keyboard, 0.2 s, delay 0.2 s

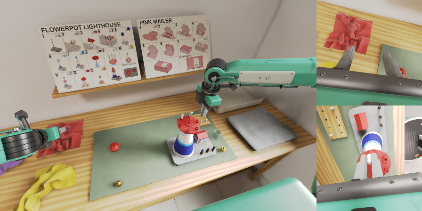R 200 458 433, 0 100 1, 25 1 -97, 11. L -456 506 361, -25 67 70, 94 0 34, 61. Base. Head -15 44. Camera 1553, 0 69 72, 100 0 0

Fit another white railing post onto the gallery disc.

R> a1 f7 s1 x11
